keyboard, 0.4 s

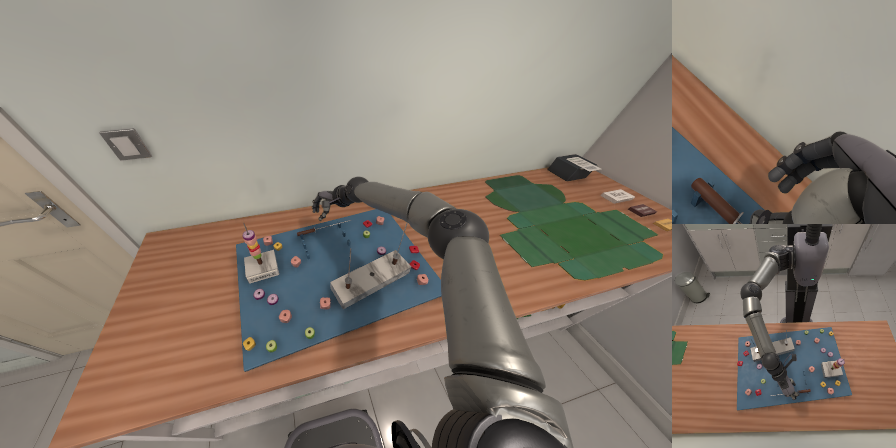R -59 519 555, -38 92 -10, -45 -9 89, 25, tips 13 20 105, 20 58 105, 5 59 105, -8 34 56. Base. Camera 636, 0 72 70, 100 0 0

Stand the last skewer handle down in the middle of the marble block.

> a12 f42 w3 k5 e4 j3
